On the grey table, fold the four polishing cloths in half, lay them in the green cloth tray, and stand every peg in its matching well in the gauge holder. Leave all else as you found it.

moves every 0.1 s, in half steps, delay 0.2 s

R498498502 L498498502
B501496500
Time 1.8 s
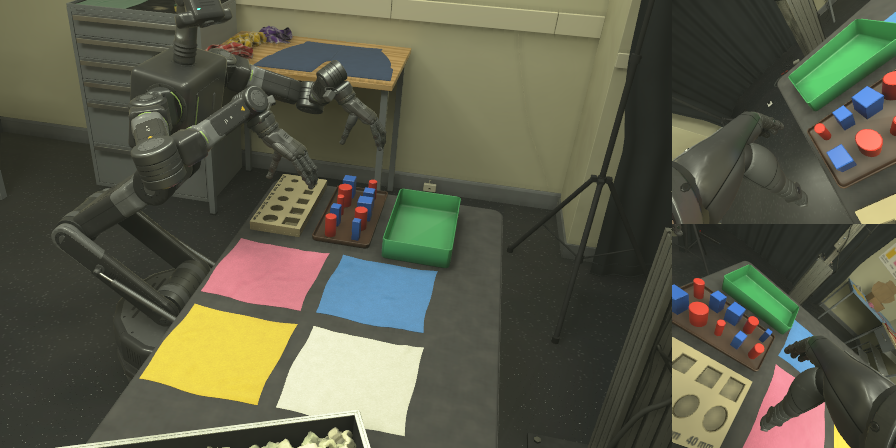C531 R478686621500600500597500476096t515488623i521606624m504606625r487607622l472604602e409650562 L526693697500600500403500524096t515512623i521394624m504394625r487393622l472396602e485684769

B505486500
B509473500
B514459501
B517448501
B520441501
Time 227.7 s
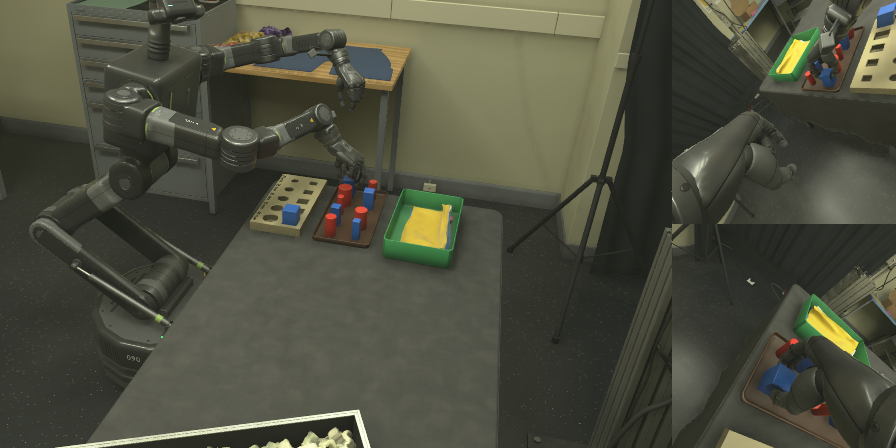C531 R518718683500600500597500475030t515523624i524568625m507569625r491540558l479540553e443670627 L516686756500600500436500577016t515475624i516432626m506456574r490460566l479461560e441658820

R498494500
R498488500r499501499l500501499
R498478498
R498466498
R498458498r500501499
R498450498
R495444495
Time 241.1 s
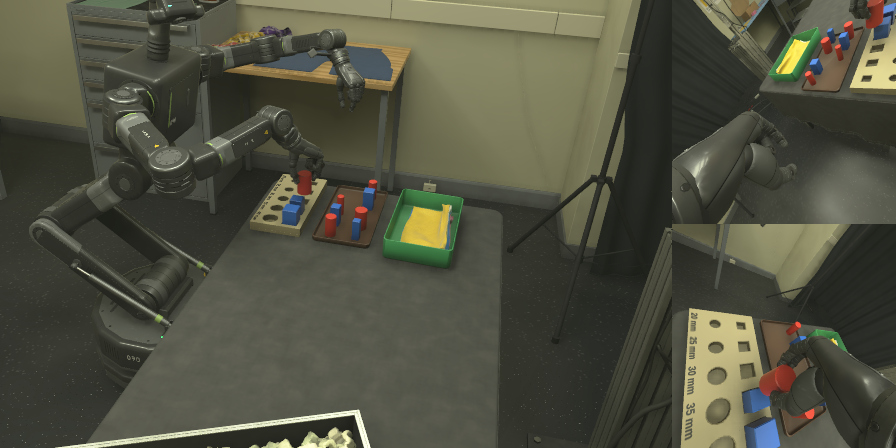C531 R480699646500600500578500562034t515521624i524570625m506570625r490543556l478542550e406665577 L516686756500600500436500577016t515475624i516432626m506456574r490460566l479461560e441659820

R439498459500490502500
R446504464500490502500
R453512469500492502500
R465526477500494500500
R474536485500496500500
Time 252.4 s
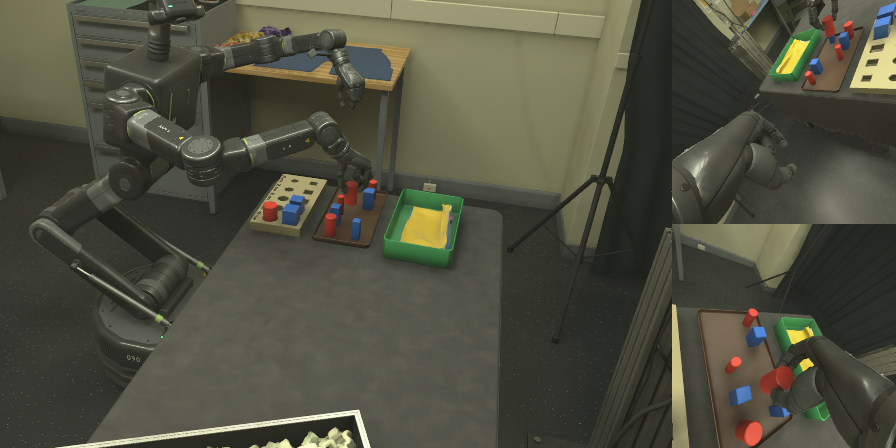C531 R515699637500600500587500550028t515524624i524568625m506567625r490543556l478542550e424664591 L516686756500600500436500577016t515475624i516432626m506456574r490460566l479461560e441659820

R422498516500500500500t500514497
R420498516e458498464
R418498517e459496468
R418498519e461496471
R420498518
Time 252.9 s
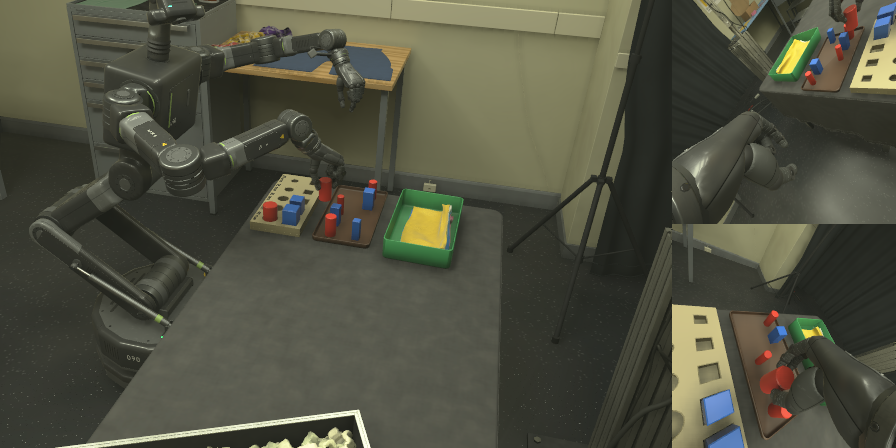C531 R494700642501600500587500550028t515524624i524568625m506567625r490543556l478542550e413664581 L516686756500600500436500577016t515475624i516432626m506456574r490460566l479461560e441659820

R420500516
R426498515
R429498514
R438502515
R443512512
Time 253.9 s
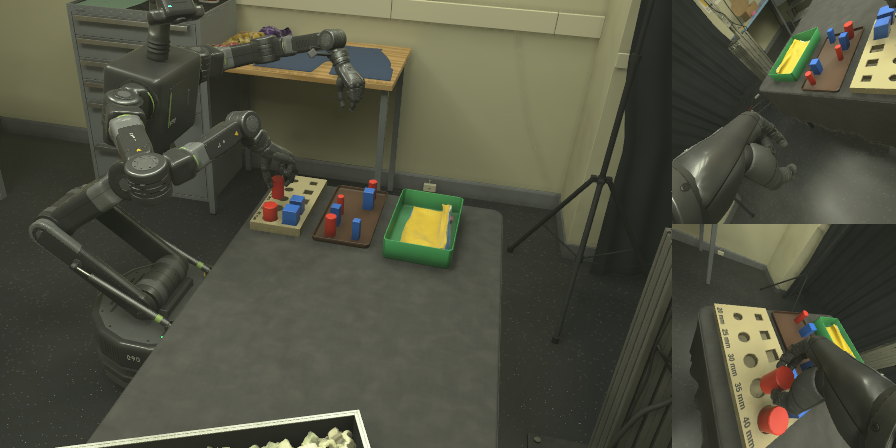C531 R466706649500600500587500550028t515524624i524568625m506567625r490543556l478542550e398667573 L516686756500600500436500577016t515475624i516432626m506456574r490460566l479461560e441659820

R500520498e498502500
R500510498500502500500
R498502500
hold
hold
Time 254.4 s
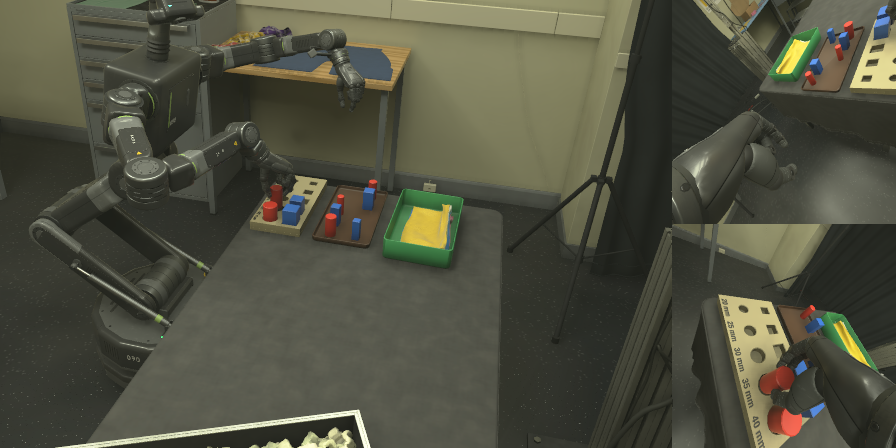C531 R466711649500600500587500549028t515524624i524568625m506567625r490543556l478542550e398669573 L516685756500600500436500577016t515475624i516432626m506456574r490460566l479461560e441659820

hold
R498498498
R500502498
R500506498
R500508500
R498508500
R498510500
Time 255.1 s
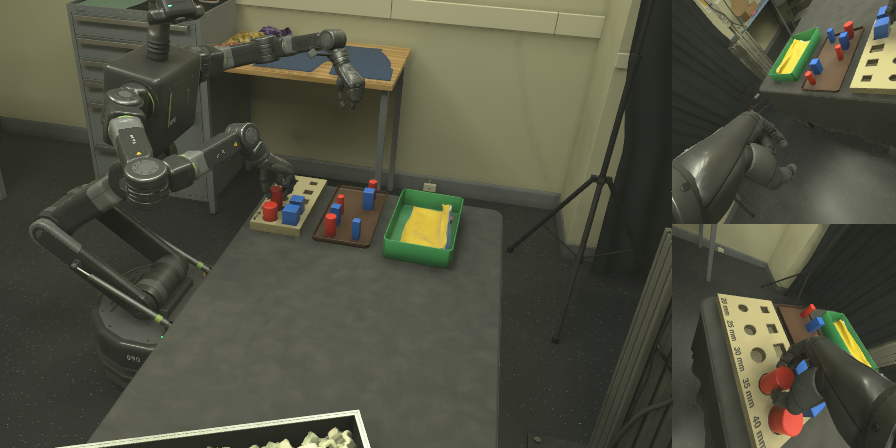C531 R466713649500600500587500549028t515524624i524568625m506567625r490543556l478542550e398669573 L516686756500600500436500577016t515475624i516432626m506456574r490460566l479461560e441659820

R498510498
R498510498
R498508498
R498510500
R498510500
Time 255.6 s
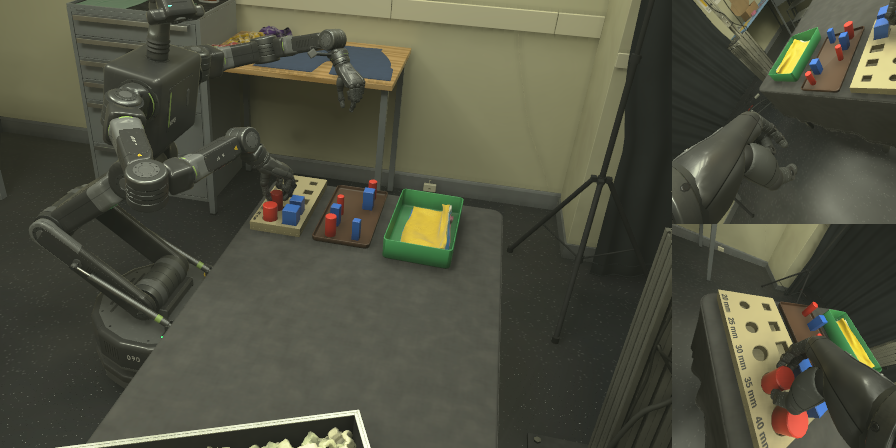C531 R466715649500600500587500549028t515524624i524568625m506567625r490543556l478542550e397671573 L516686756500600500436500577016t515475624i516432626m506456574r490460566l479461560e441659820

R498510500
R498508498
R498498498
hold
hold
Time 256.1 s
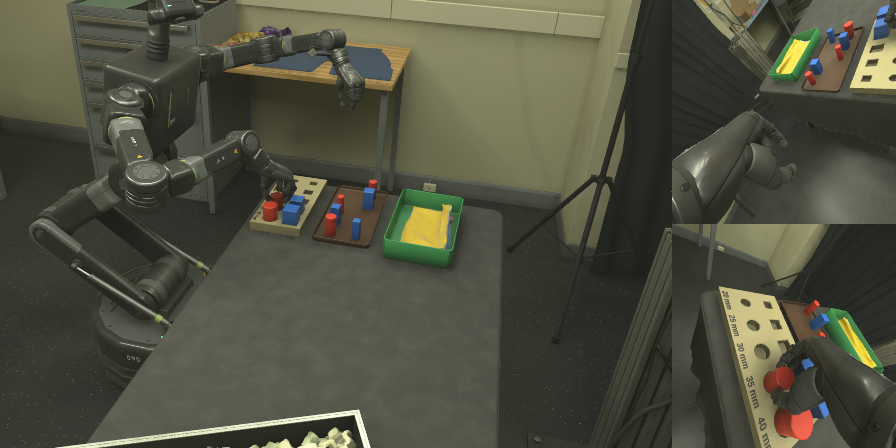C531 R466717649500600500587500549028t515524624i524568625m506567625r490543556l478542550e397671573 L515685756500600500436500577016t515475624i516432626m506456574r490460566l479461560e441659820

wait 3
Rt500510498i499495499m500495498
Rt500502500i500499500m500499500
Rt500499500i500501500m500501500
Rt500499500i500501500m500501500
Rt500498500i500502500m500502500
Rt500498500i500503500m500503500
Rt500495500i500506500m500507500r500499502l500499501
Rt500497500r500498506l501498505
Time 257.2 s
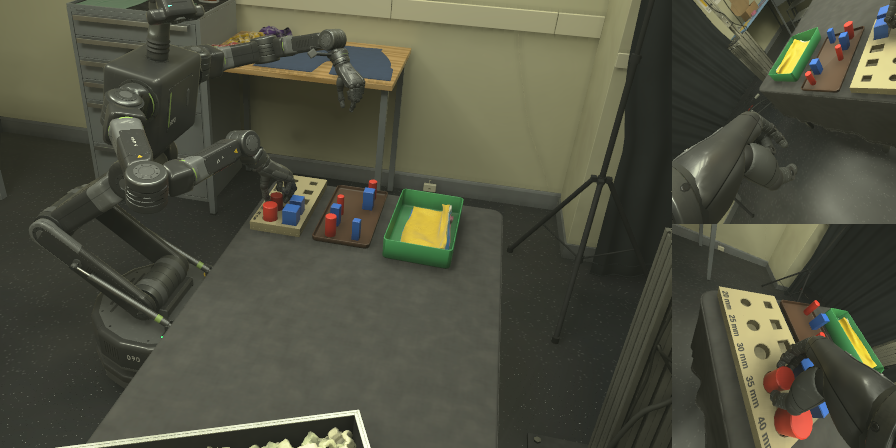C531 R466717649500600500587500549033t514521624i524570625m506569625r490543556l478542550e397671573 L516686756500600500436500577016t515475624i516432626m506456574r490460566l479461560e441659820

Rr500499504l500498504
Rt501500500r500497504l500498505
Rr500498504l500499504
Rl501499504
Rl501500502
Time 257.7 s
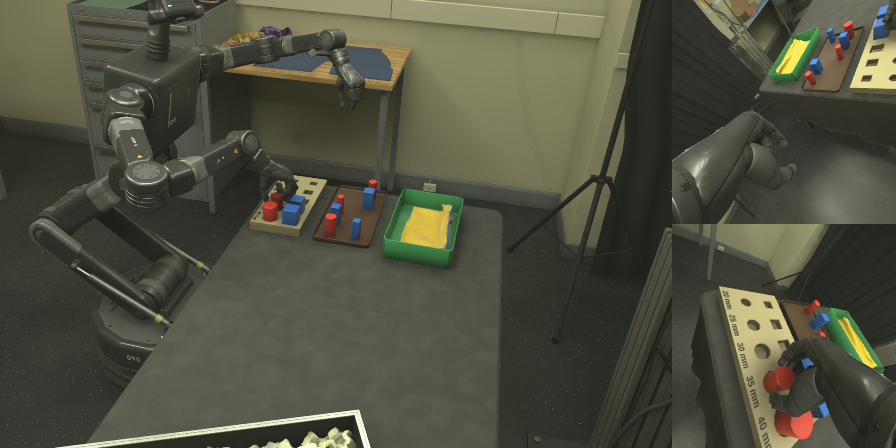C531 R466717649500600500587500549043t515518624i524576625m506576625r490540562l478539556e397671573 L516686756500600500436500577016t515475624i516432626m506456574r490460566l479461560e441659820

Rr500501502
Rl500500501
hold
R498492500
R498484500m501500500
R498474500
R498468498
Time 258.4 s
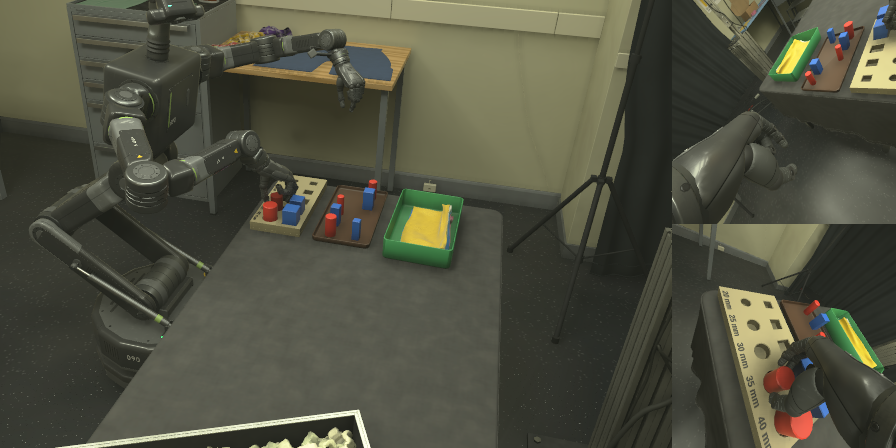C531 R466716649500600500587500549043t515518624i524576625m506576625r490540566l479539560e398671573 L516686756500600500436500577016t515475624i516432626m506456574r490460566l479461560e441659820

R500464500
R504464501500502500500m499500500
R524468505500508500500
R547468511500516500500
R564472515500522500500
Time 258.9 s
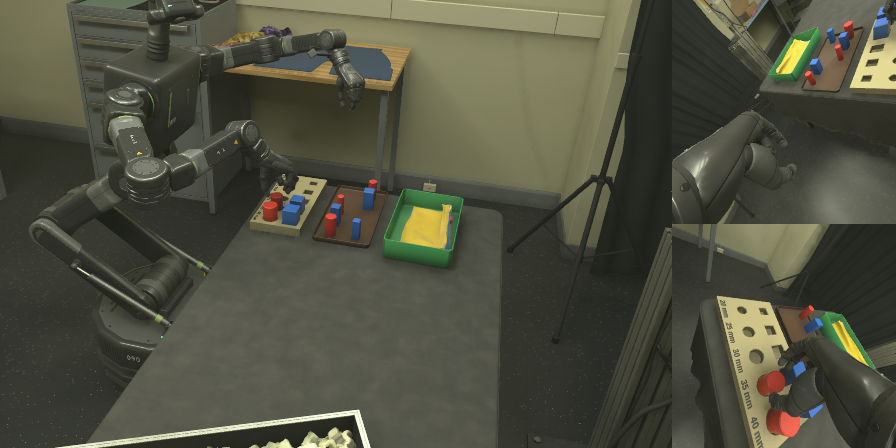C531 R467709649500600500588500548043t515518624i524576625m506576625r490540566l479539560e400668574 L516685756500600500436500577016t515475624i516432626m506456574r490460566l479461560e441659820

R571482516500524500500
R573490516500524498500
R571496516500524498500e555496542
R569498517500524498500e553494542
R569496517500524498500
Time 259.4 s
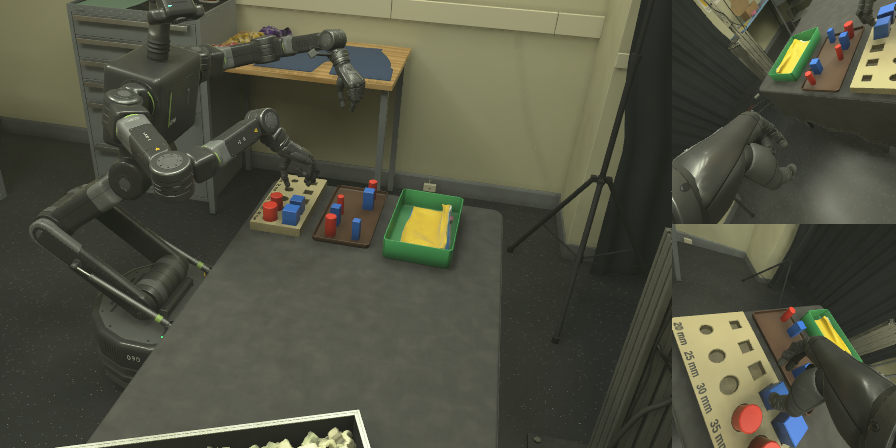C531 R484704653500600500595500531043t515518624i524576625m506576625r490540566l479539560e415667583 L516686756500600500436500577016t515475624i516432626m506456574r490460566l479461560e441659820

R569498517500524500500
R571496516500524498500
R570498514500524498500
R568498515500522498500
R569498517500522498500
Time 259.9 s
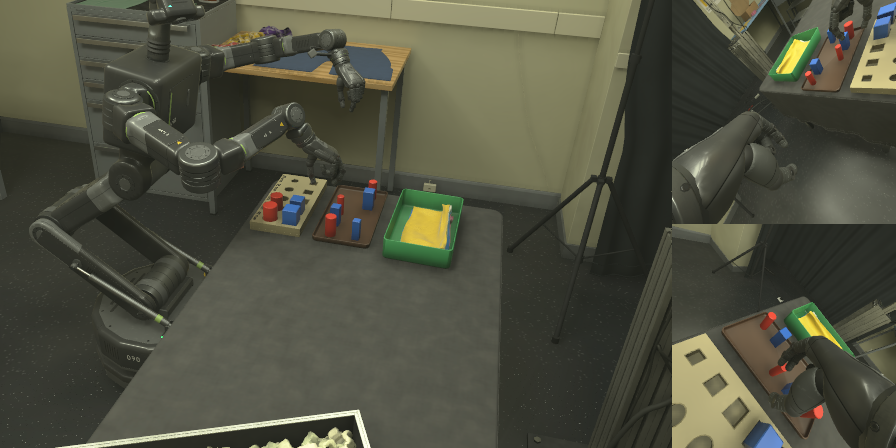C531 R502704657499600500599501510043t515518624i524576625m506576625r490540566l479539560e428667596 L516686756500600500436500577016t515475624i516432626m506456574r490460566l479461560e441659820

R569498517500524498500
R568502515500524498500e540488567
R571506516500524498500
R571514516500524498500
R564526515500522498500
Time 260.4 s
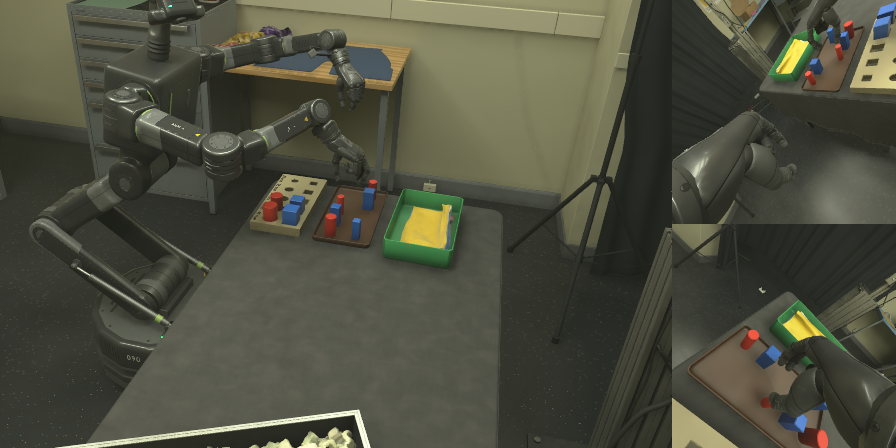C531 R520705661499600500599501490043t515518624i524576625m506576625r490540566l479539560e438665612 L516685756500600500436500577016t515475624i516432626m506456574r490460566l479461560e441659820

R545532509500516498500
R521534504
R506534499
R500532498
R498528498
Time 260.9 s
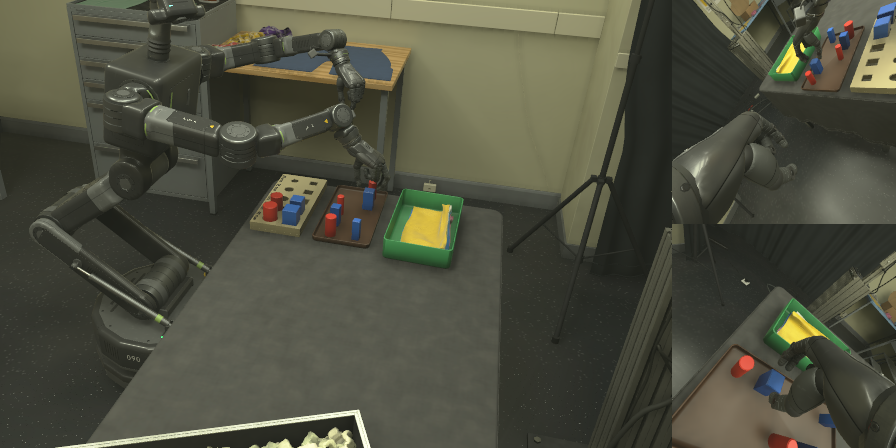C531 R532712664499600500597500476043t515518624i524576625m506576625r490540566l479539560e442667625 L516686756500600500436500577016t515475624i516432626m506456574r490460566l479461560e441659820

R498522500
R498512498
hold
hold
R498498498
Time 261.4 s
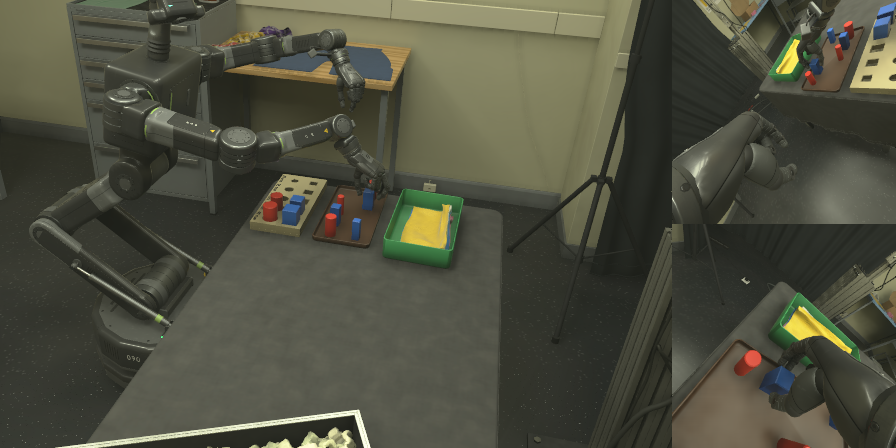C531 R533718664500600500597500476043t515518624i524576625m506576625r490540566l479539560e442670625 L516686756500600500436500577016t515475624i516432626m506456574r490460566l479461560e441659820

hold
Rt500504500i500496500m500496500
Rt500505500i500495500m500495500
Rt500505500i500495500m500495500
Rt500504500i500495500m500495500
Rt500504500i500495500m500495500
Rt500504500i500495500m500495500
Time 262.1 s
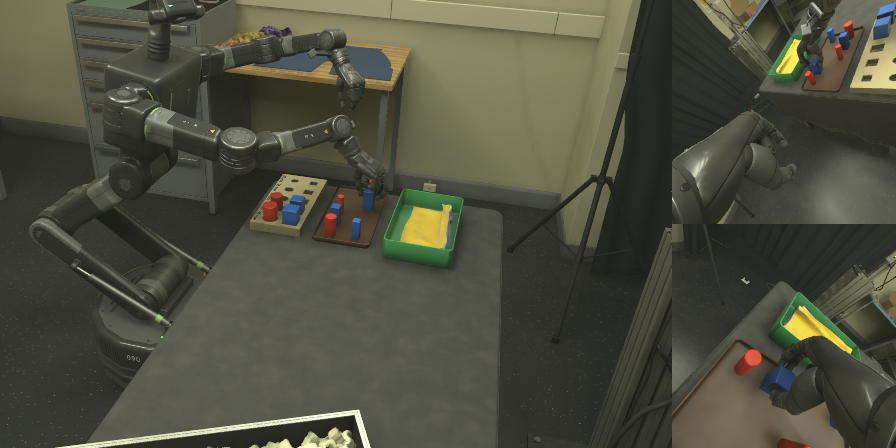C531 R533718664500600500597500476032t515523624i524570625m506570625r490540566l479539560e442670625 L516686756500600500436500577016t515475624i516432626m506456574r490460566l479461560e441659820

Rt499500500i500494500m500498500
Rt500505499i499498499m500498499
Rt501511497i499497498m500496498r500501498l501501498
Rt502517496i499495498m500494498r500500497
Rt502515496r500500497l501500497
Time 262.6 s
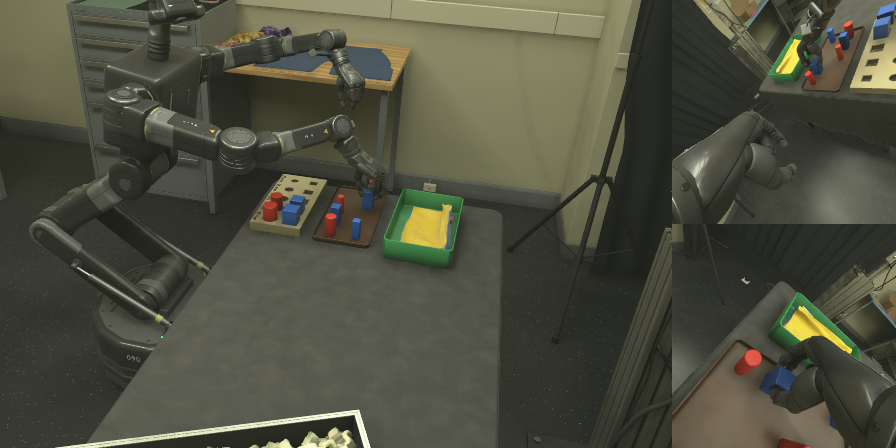C531 R533718664500600500597500476026t515525624i524567625m506566625r490540565l479539559e442670625 L516686756500600500436500577016t515475624i516432626m506456574r490460566l479461560e441659820

Ri499492499m500493498r500500497l500500497
Ri499492498r500500497
Rt501513497m500493497r500500497l500500498
Rr500500497l500501498
hold
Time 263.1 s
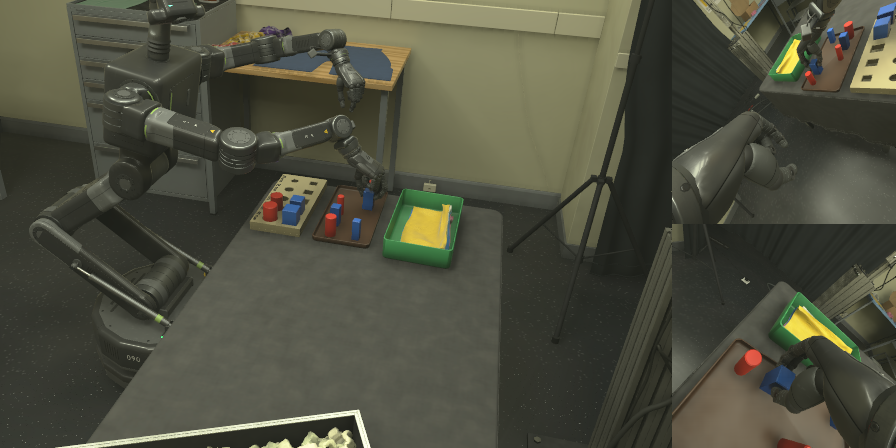C531 R533718664500600500597500476025t516526624i524566625m506566625r490540560l479540555e442670625 L516686756500600500436500577016t515475624i516432626m506456574r490460566l479461560e441659820

Rr500501498l500501498
hold
R498492498
R498484498t501514496r499501499l500501498
R498472498
R496464499
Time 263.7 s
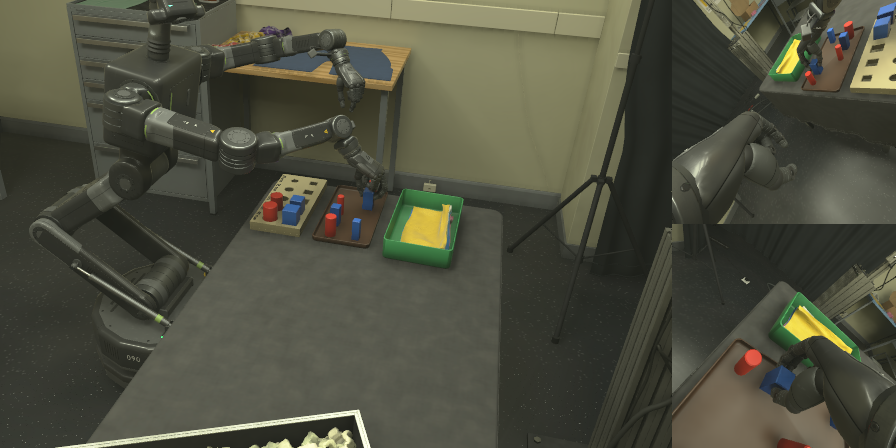C531 R533718664500600500597500476025t515526624i524566625m507566625r490541557l478541552e442670625 L516686756500600500436500577016t515475624i516432626m506456574r490460566l479461560e441659820

R496454499r500501499e504474499
R498450498e504470501
R487442498
R473436497
R458446494
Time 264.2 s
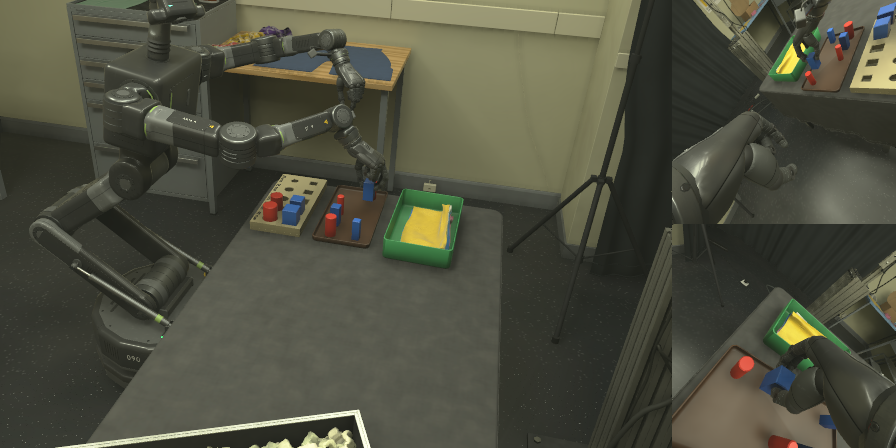C531 R532708664500600499597500476025t515526624i524566625m507566625r490542556l478542551e443664624 L516685756500600500436500577016t515475624i516432626m506456574r490460566l479461560e441658820

R447468492
R440490494
R431496494
R425498495e478504451
R421498494e476502452
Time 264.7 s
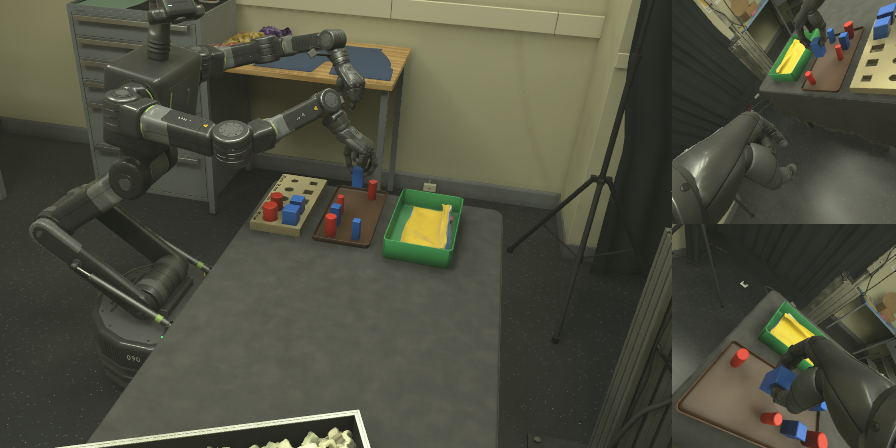C531 R521699663501600499597499476025t515526624i524566625m507566625r490542556l478542551e439663613 L516686756500600500436500577016t515475624i516432626m506456574r490460566l479461560e441659820

R419498492e474504454
R419500492e473506459
R421500494
R423498493500498502500
R427502494
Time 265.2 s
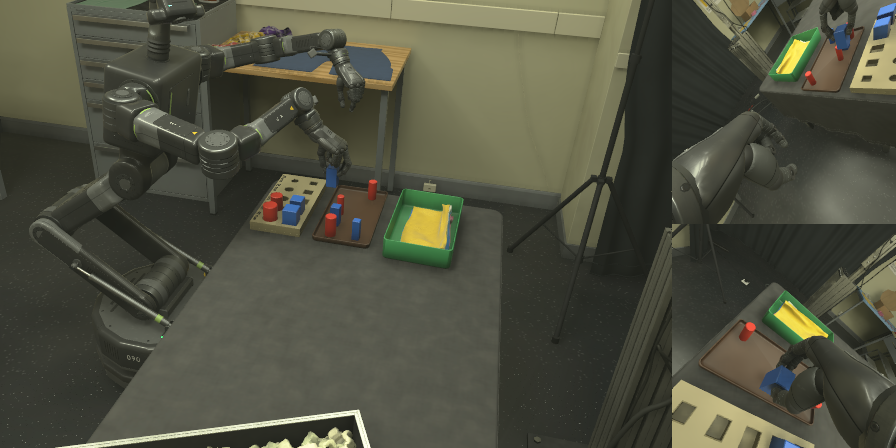C531 R501699662501600500597499476025t515526624i524566625m507566625r490542556l478542551e432664601 L516685756500600500436500577016t515475624i516432626m506456574r490460566l479461560e441658820

R433506493
R446518495
R460534496
R477542499
R490538500e495516495
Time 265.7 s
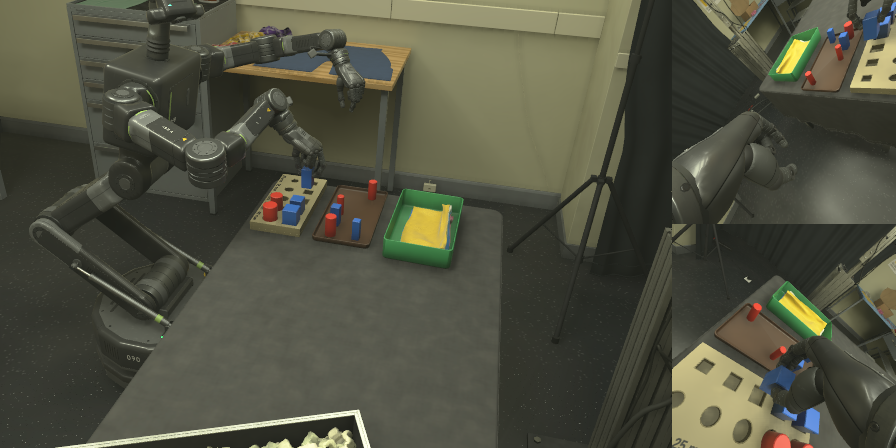C531 R485702661501600500597499477025t515526624i524566625m507566625r490542556l478542551e426667595 L516686756500600500436500577016t515475624i516432626m506456574r490460566l479461560e441658820

R496530499e498510498
R498522498
R498512498
hold
hold
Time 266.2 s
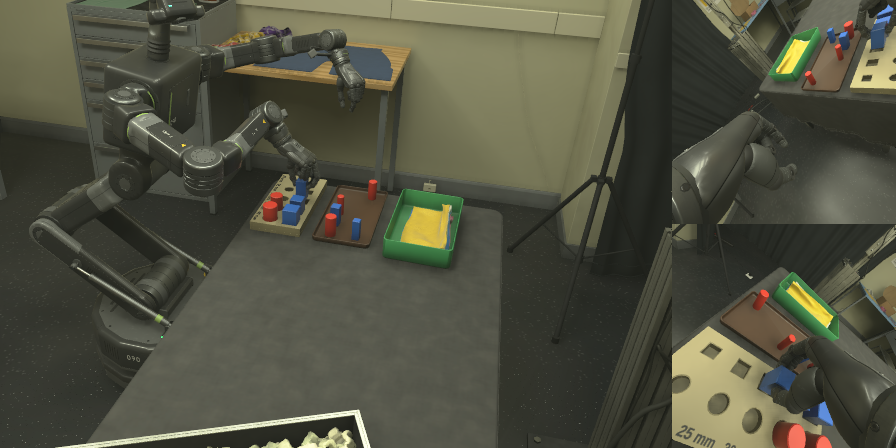C531 R483711661500600500597500477025t515526624i524566625m507566625r490542556l478542551e425671594 L516685756500600500436500577016t515475624i516432626m506456574r490460566l479461560e441659820

hold
R500500498
R502504498
R501508496
R500510498
R500510498
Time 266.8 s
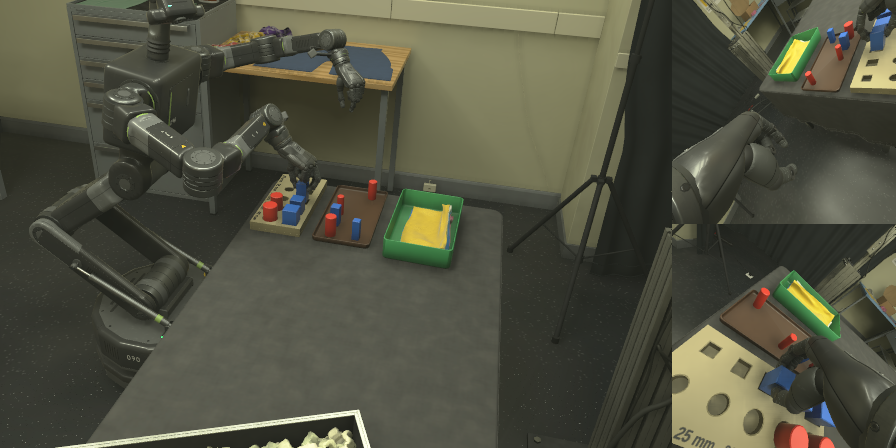C531 R484712660500600500597500477025t515526624i524566625m507566625r490542556l478542551e425671594 L516686756500600500436500577016t515475624i516432626m506456574r490460566l479461560e441659820

R498510500
R498508498
R498508498
R498508498
R498510498
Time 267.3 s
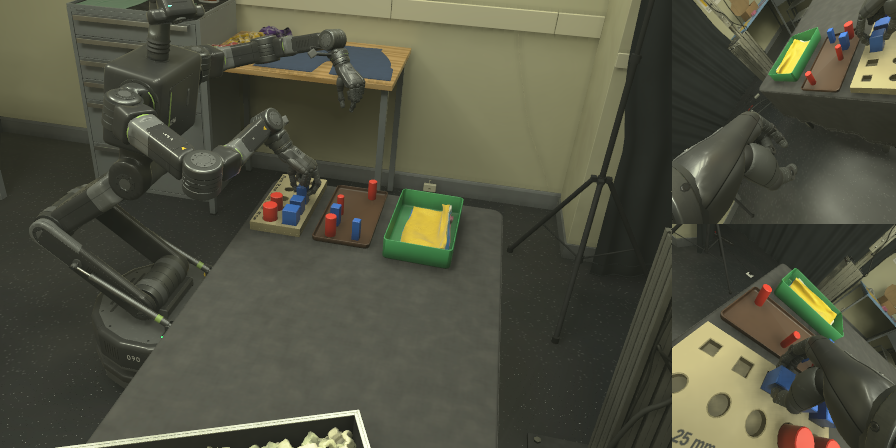C531 R484715660500600500597500477025t515526624i524566625m507566625r490542556l478542551e425673594 L516686756500600500436500577016t515475624i516432626m506456574r490460566l479461560e441659820

R498510498
R498510498
R498508498
R498498498i500494499r500501500
hold
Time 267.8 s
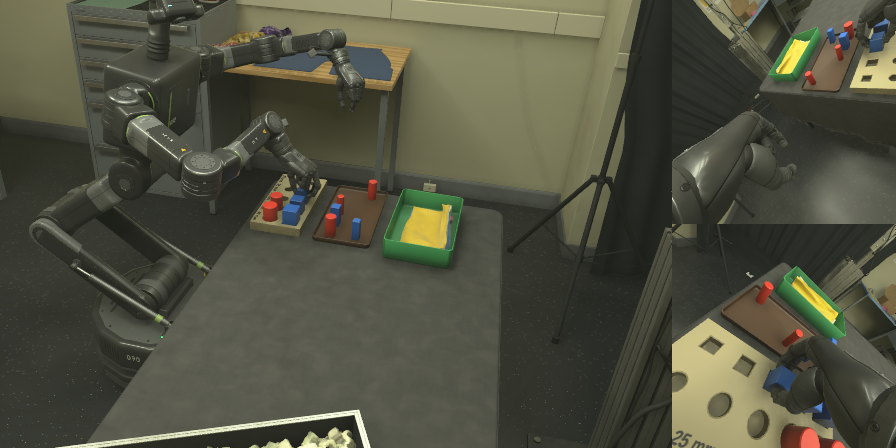C531 R484717660500600500597499477025t515526624i524566625m507566625r490542556l478542551e424674594 L516685756500600500436500577016t515475624i516432626m506456574r490460566l479461560e441659820

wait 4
Rt501511498i499495499m499496499
Rt500504500i500498500m500498500
Rt500499500i500501500m500501500
Rt500499500i500501500
Rt500498500i500502500m500502500
Rt500498500i500503500m500502500
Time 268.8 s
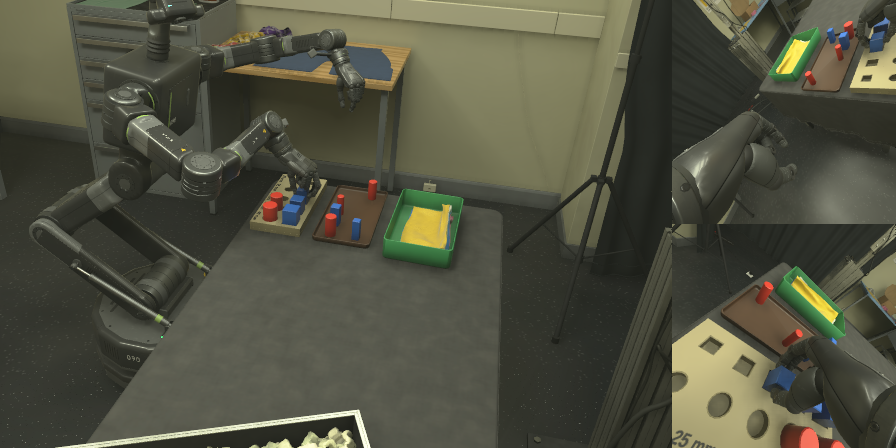C531 R484717660500600500597500477028t515524624i525567626m506567625r490543556l478542551e425674594 L516686756500600500436500577016t515475624i516432626m506456574r490460566l479461560e441659820

Rt500496500i500504500m500504500
Rt500498500i500505500m500504500r500498502l500499502
Rr500497504l500499503
Ri499501500m500502500r500498507l501498506
Rl500499504
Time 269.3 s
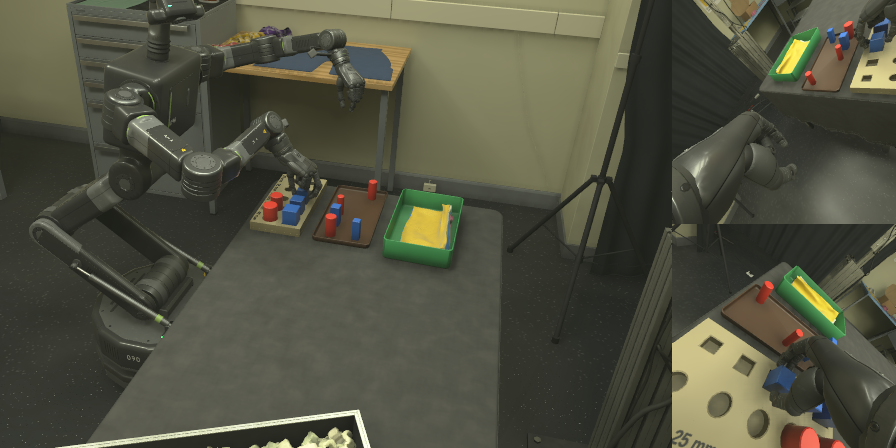C531 R484717660500600500597500477037t515521624i525573626m507572625r490541558l478541552e425674594 L516686756500600500436500577016t515475624i516432626m506456574r490460566l479461560e441659820

Rr500500504l500500503
Rl500500502
Rr500500502
Rr500500502
Rl501500501
R498492498
R498482498
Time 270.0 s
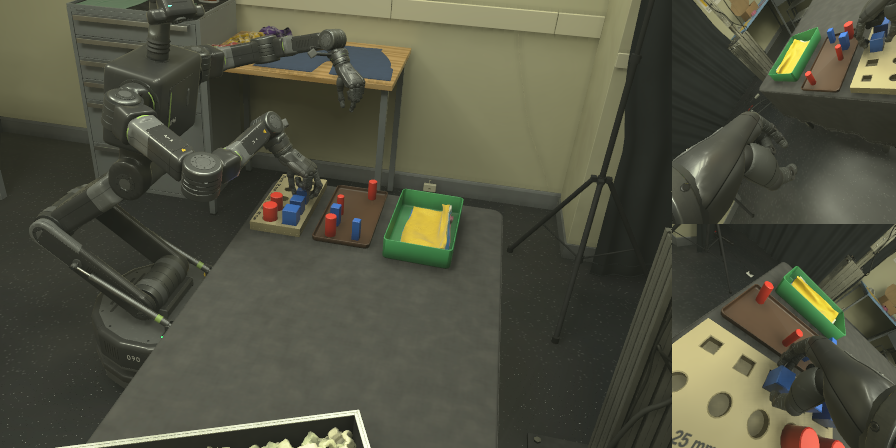C531 R484717660500600500597500477037t515521624i524573626m507573625r490540566l479540559e425674594 L516686756500600500436500577016t515475624i516432626m506456574r490460566l479461560e441659820

R498470498l500499501
R498460498
R507454493
R522448479500502500500
R538458464500504500500
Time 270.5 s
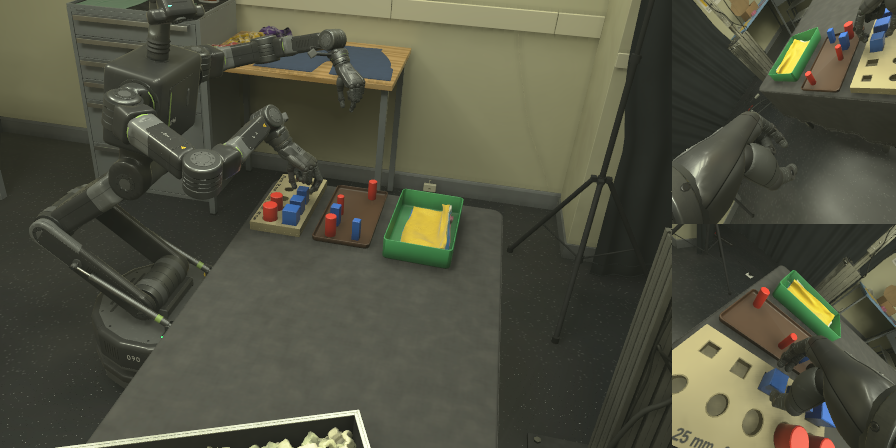C531 R484710660500600500597500477037t515521624i524573626m507573625r490540566l479539560e425671594 L516686756500600500436500577016t515475624i516432626m506456574r490460566l479461560e441659820

R548474454
R551492451500504500500e494488491
R555498448e496490493
R555498448502504498500e497494496
R551502449502504498500e500500498
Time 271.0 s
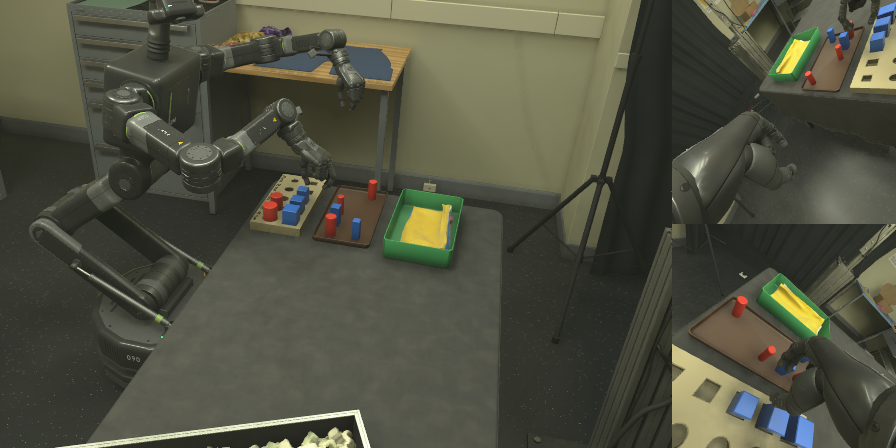C531 R498704648500600500597500474037t515521624i524573626m507573625r490540566l479539560e425667593 L516686756500600500436500577016t515475624i516432626m506456574r490460566l479461560e441659820

R546512456500504498500
R539536461
R527550474500502500500
R509552486
R499542496
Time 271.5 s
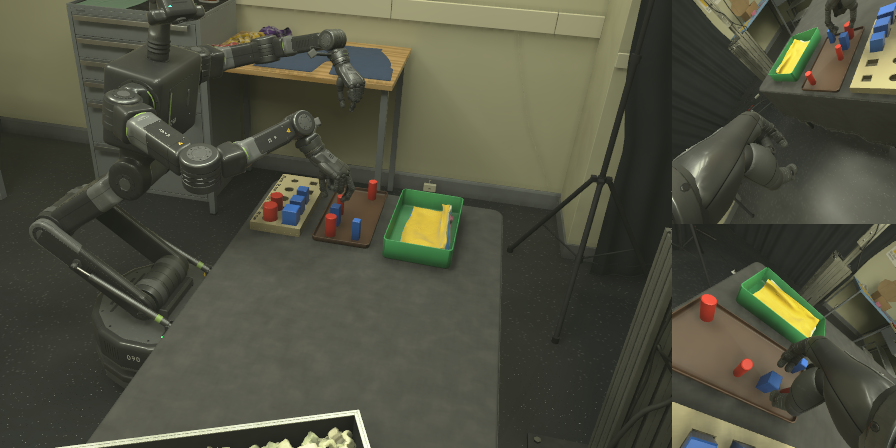C531 R508711639500600500596500472037t515521624i524573626m507573625r490540566l479539560e425669593 L516686756500600500436500577016t515475624i516432626m506456574r490460566l479461560e441659820

R498532498
R498520500
R498508500
hold
hold
